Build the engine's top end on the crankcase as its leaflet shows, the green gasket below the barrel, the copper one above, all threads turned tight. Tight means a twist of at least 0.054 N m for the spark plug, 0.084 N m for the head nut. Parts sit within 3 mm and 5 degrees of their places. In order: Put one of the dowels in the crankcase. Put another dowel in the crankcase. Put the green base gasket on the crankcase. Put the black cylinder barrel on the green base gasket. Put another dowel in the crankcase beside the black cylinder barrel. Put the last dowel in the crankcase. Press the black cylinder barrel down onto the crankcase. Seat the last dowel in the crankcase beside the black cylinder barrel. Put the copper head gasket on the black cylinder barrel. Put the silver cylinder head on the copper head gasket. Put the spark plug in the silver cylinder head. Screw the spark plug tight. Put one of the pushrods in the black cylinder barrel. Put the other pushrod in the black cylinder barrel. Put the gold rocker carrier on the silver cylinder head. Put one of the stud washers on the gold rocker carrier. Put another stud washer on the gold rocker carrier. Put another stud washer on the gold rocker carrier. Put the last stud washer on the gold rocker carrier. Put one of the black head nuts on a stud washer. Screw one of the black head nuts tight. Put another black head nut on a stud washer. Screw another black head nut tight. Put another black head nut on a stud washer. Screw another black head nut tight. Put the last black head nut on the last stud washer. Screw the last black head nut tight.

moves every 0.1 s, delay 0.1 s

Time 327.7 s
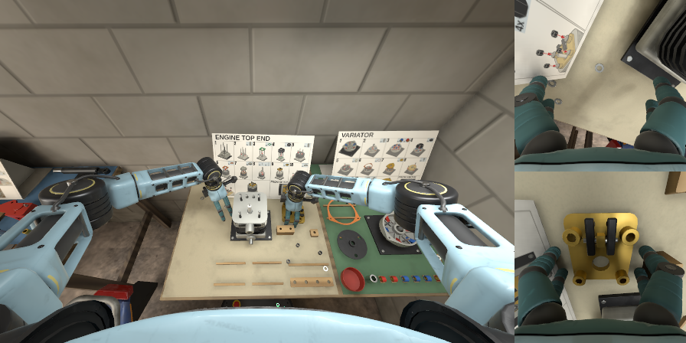C551 R534676334500600499492499400108t518438630i519562630m481560631r481442631e584581291 L458665340500600500551499414112t519577624i519423624m481423624r481577624e408578291 E500552

hold
Ri500494501
R500495499i500497500
R500487499
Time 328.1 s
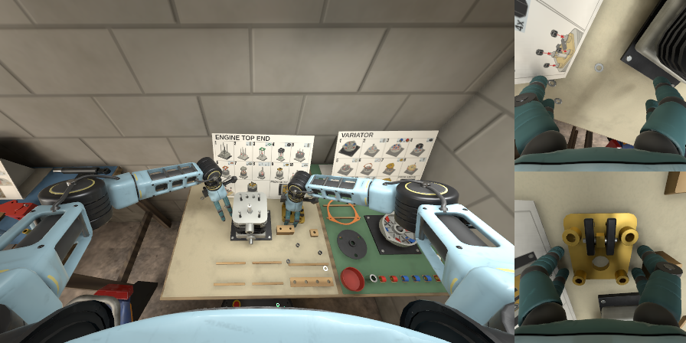C551 R534676334499600500492500400099t518443631i519558631m481557631r481443631e584581292 L458665340500600500551499414112t519577624i519423624m481423624r481577624e408578291 E500552

R500476499
R500466499
R500466499500500499500
hold
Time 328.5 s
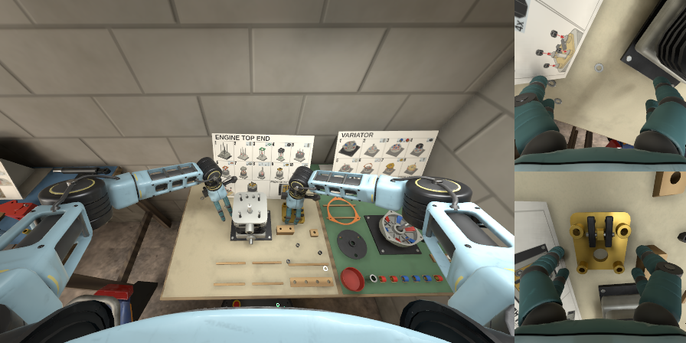C551 R534668334499600500492500400098t518443631i519557631m481557631r481443631e587578292 L458665340500600500551499414112t519577624i519423624m481423624r481577624e408578291 E500552

R500493499
R500506499
R500510499
hold
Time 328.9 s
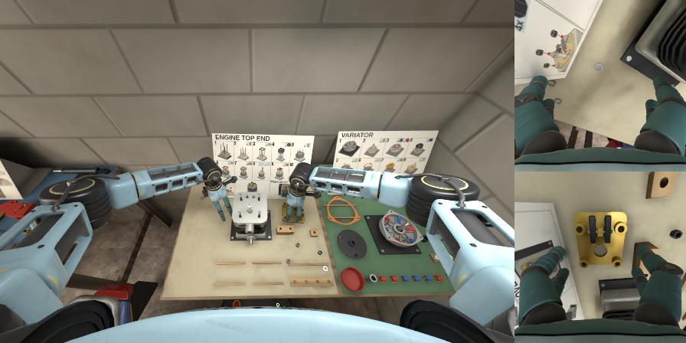C551 R534666334500600500492500400098t518443631i519557631m481557631r481443631e588576292 L458665340500600500551499414112t519577624i519423624m481423624r481577624e408578291 E500552

hold
hold
R500500499
hold
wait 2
